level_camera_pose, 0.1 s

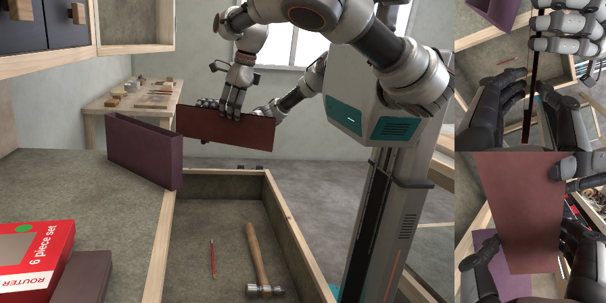R -52 263 951, -31 0 -95, 0 -100 0, 93, tips 0 -58 145, 23 52 146, 0 52 146, -23 52 146. L 28 218 916, -16 99 5, 31 0 95, 10, tips 0 14 144, 23 -13 146, 0 -14 146, -23 -14 146. Camera 1337, 2 35 94, 100 -6 0
R487566488469500405500400500093t500500500i500500500m500500500r500500500 L507555479484599505531500595010t500500500i500500500m500500500r500500500

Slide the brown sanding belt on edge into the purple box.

R489566492469500405500400500094i500502500m500501500r500501500 L507554479484599505531500595000t500479489i500511496m500512495r500512496
